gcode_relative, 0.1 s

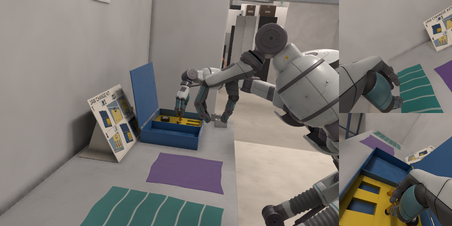R 687 -422 88, 4 7 -100, 43 90 8, 6, tips 22 43 153, 33 68 154, 9 71 155. L 643 526 356, 0 0 -100, -100 0 0, 29, tips 22 -33 154, 34 -82 155, 9 -82 155. Base. Camera 795 1386 598, -2 -96 -27, -100 0 8

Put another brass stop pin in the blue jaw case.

T1 G91 G1 X0.0 Y0.0 Z0.0 A0.0 B0.0 C0.0 S0.0
T2 G91 G1 X0.0 Y0.0 Z0.0 A0.0 B0.0 C0.0 S28.4
